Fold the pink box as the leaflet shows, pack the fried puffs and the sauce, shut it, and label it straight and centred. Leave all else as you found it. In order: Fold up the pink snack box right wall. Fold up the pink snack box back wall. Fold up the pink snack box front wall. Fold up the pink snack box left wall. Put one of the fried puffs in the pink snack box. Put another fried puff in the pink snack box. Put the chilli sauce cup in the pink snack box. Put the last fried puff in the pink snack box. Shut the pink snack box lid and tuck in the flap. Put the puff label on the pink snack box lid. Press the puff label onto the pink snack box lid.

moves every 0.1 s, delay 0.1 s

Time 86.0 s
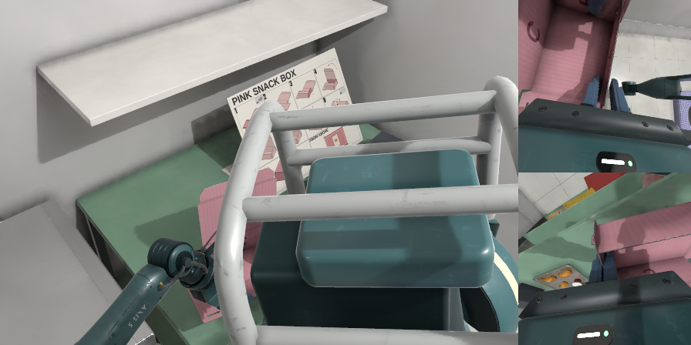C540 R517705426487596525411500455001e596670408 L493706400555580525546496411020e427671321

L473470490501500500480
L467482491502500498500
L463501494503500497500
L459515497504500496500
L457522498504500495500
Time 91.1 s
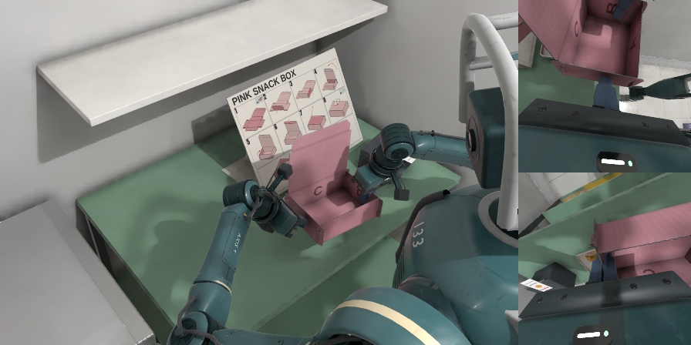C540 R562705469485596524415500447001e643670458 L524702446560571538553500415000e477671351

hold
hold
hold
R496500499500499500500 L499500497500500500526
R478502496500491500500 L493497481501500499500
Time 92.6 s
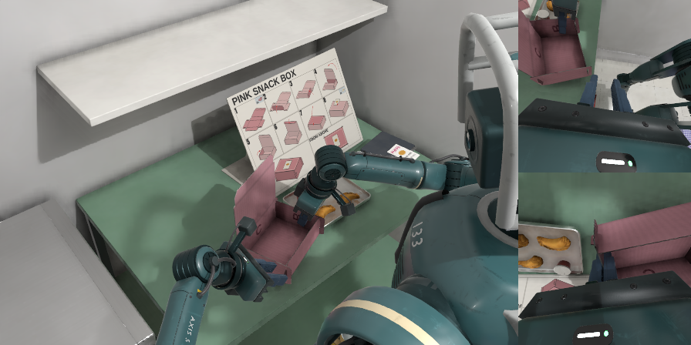C540 R525721464479597515449502414001e610680458 L508694401563563544556501417026e466668305

R499519500500500501525 L485493456501500497500
R500510500 L484493455501499497500
L484492455501499498500
L485492455502500498500
L486493459502500497500
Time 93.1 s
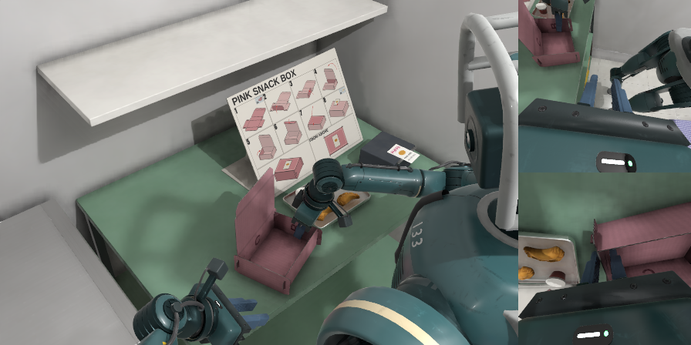C540 R525728463478596515449502414024e611683455 L499690376565559547558501418026e470653278

L491495476
L497498492
hold
L500501500
hold
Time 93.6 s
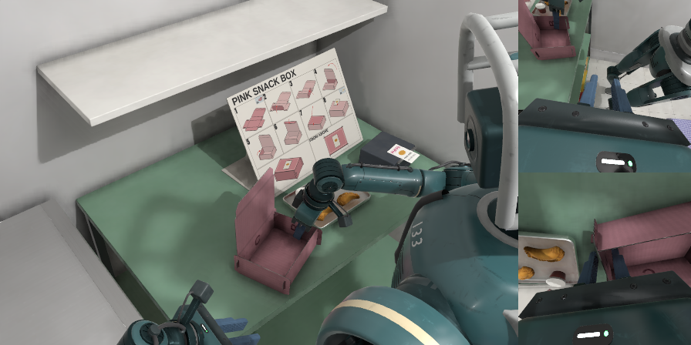C540 R525728464478596515449502414026e611683455 L495688368567557548558500419026e473642269

hold
R500477502500499500500
R501456505500496500514
R505461513500487500500
R510478522499479500500
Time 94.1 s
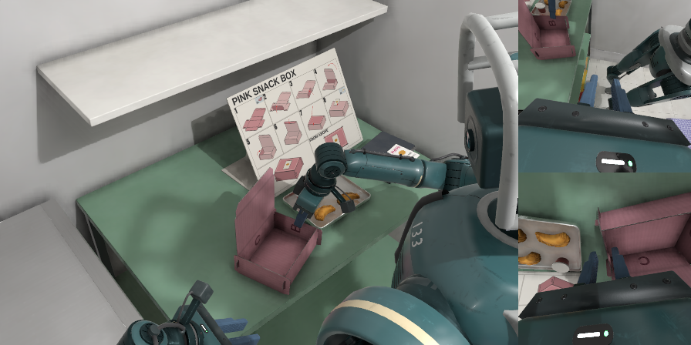C540 R525716465477596514454502411030e610680458 L495688368567557548558500419026e473642269

R512489529498473500500
R515494532499470500510
R521498533499470499500
R529502533499471499500
R539505532500471499500
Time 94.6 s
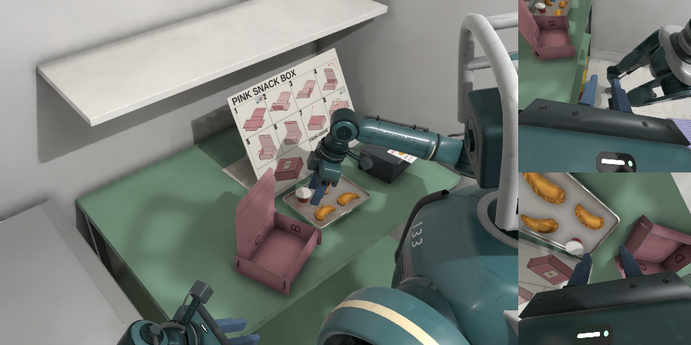C540 R535711481475597499504500400050e619670465 L495688368567557548558500419026e473642269

R548509532501471498500
R550510531501472498500
R546510529501474498500
R529506518501484499500
hold
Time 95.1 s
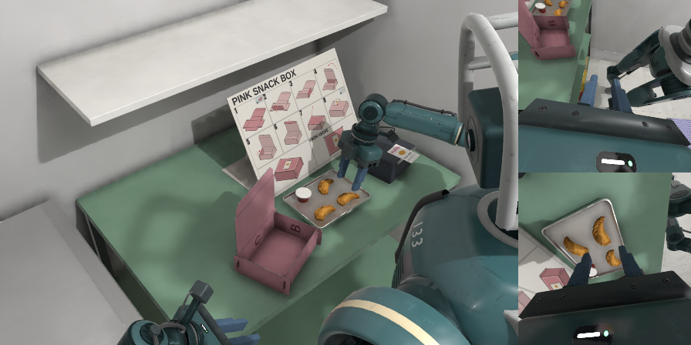C540 R560716497482598489552500414050e633663466 L495688368567557548558500419026e473642269

hold
hold
hold
R496517501
R493532501
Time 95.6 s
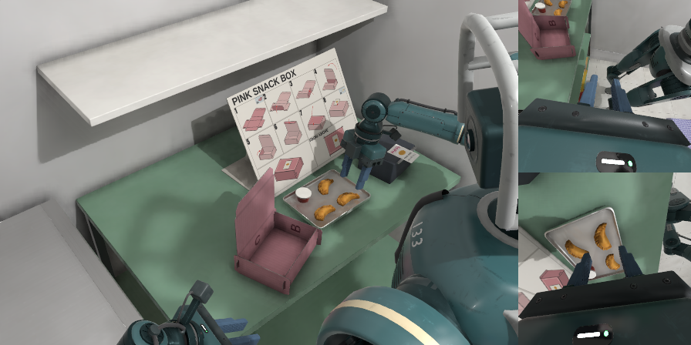C540 R560716498482598489553501415050e635662466 L495688368567557548558500419026e473642269

R493535499
R496528499
R499515499
hold
R500500500
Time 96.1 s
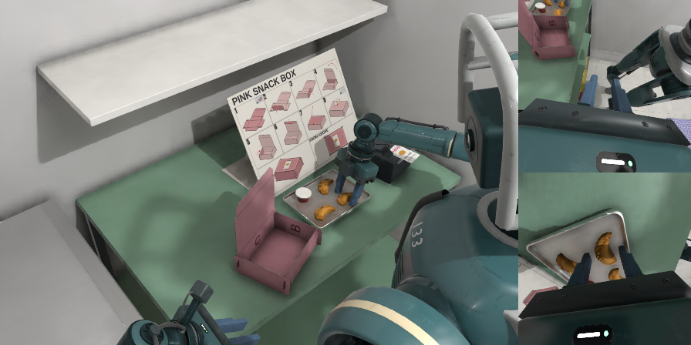C540 R558730498482598489553500415050e630668464 L495688368567557548558500419026e473642269

hold
R500500500500500500496
hold
hold
R500500500500500500496
hold
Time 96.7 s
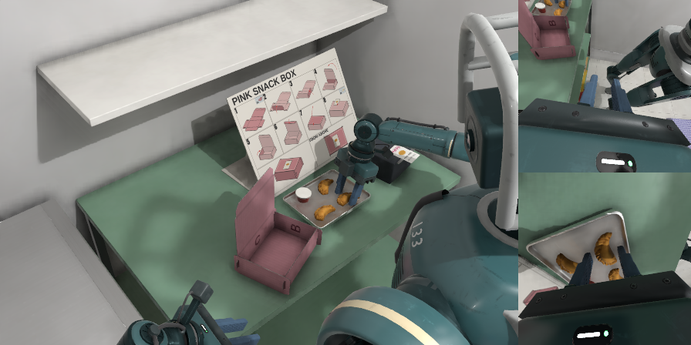C540 R558730498482598489553500415042e630668464 L495688368567557548558500419026e473642269

R500500500500500500496
hold
R500500500500500500496
hold
R500500500500500500496
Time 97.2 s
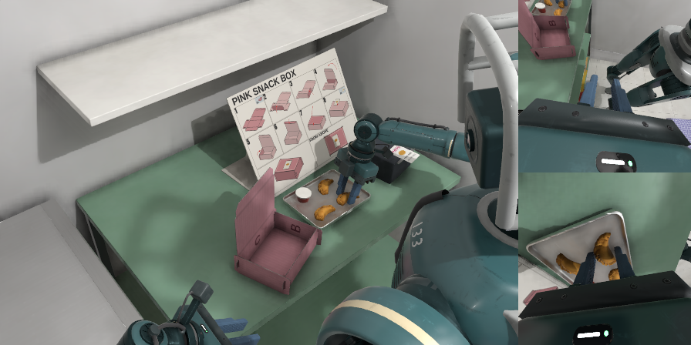C540 R558730498482598489553500415035e630668464 L495688368567557548558500419026e473642269

hold
R500500500500500500496
hold
R500500500500500500506
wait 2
R500483500
R498468499
R491465494500505500500
R481472487499512500500
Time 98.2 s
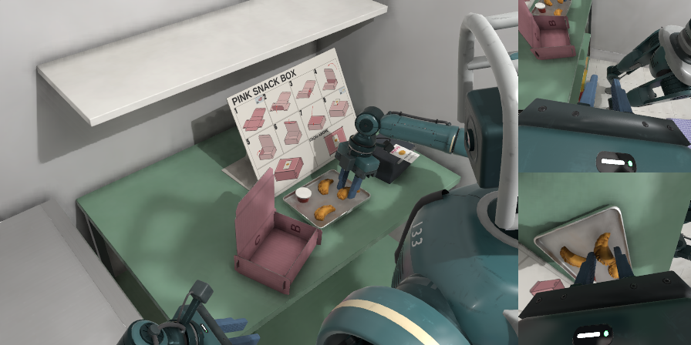C540 R558723498482598489553501415033e631666465 L495688368567557548558500419026e473642269

R466478477499520501500e488501502
R455484469499527502500
R453488464499530502500
R456490461499530502500
R463495455499529500500
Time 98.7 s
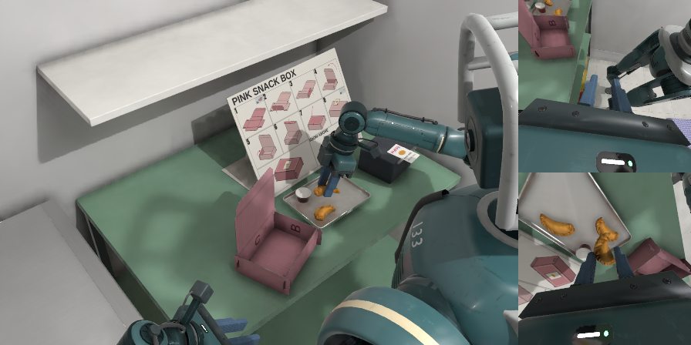C540 R538712484476597496516500401033e623668466 L495688368567557548558500419026e473642269

R470500450500529498500
R473502447500530498500
R474503446499528498500
R475505447499521498500
R473507447500515498500
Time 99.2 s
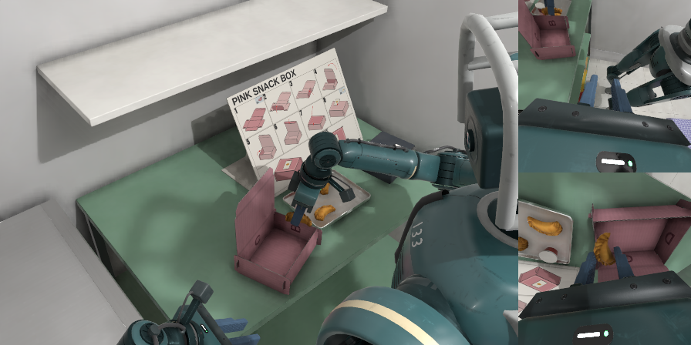C540 R521712458479597508462500408033e604678459 L495688368567557548558500419026e473642269

R475512453500508499500
R480518463
R488527477
R496532492
R499530499
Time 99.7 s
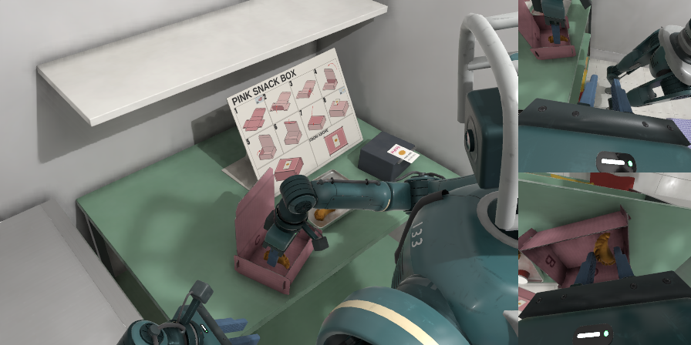C540 R508721436482598511449500414033e588685448 L495688368567557548558500419026e473642269

R500523500
R500512500
R500504500500500500510
R501500500500500500508
hold
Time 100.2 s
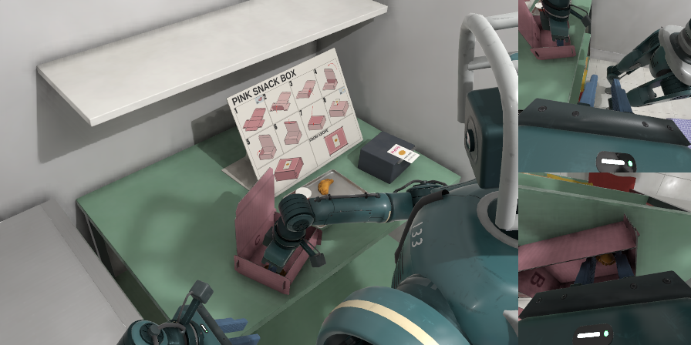C540 R508731435482598511449500414036e590687445 L495688368567557548558500419026e473642269

hold
hold
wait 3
R500481501
R500463502
R504460508
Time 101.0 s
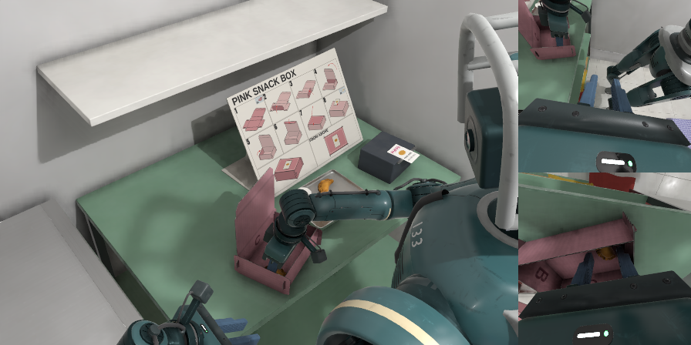C540 R508725436482598511449500414041e590687446 L495688368567557548558500419026e473642269

R510469518e505487516
R518479533500499500500e518487521
R524489545500496500500e530488523
R526495550500488501500
R525496551500480502500
